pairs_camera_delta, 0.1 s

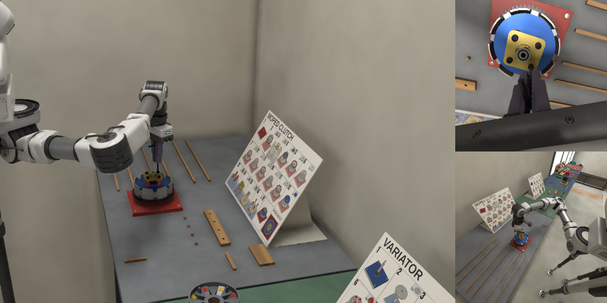R -225 22 1821, -3 92 40, -69 -31 66, 4. Base. Camera 903, 3 -92 -40

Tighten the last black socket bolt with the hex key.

position x=+0 y=+0 z=+0 rotation rx=+0.0 ry=+0.0 rz=+0.1 grip=-4 | base forward=+0 left=+0 turn_left=+0.0
